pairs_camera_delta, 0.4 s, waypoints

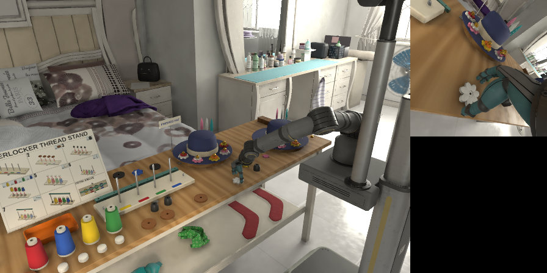R 154 187 1444, 3 91 41, -29 -38 88, 68, tips 12 -1 105, 20 79 106, 6 79 106. Base. Camera 784, -2 -91 -40

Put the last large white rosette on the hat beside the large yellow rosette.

position x=+1 y=+16 z=+7 rotation rx=+0.0 ry=+0.2 rz=+0.2 grip=-1 thumb thumb_x=+0 thumb_y=+0 thumb_z=+0 index index_x=+0 index_y=+0 index_z=+0 middle middle_x=+0 middle_y=+0 middle_z=+0
